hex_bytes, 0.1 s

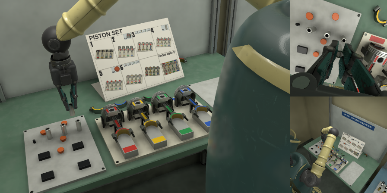R -291 536 854, -1 100 1, 92 1 39, 13. Base. Camera 675, -3 52 85, 100 5 0

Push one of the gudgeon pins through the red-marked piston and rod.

7E69317E0800800800FFF800800800
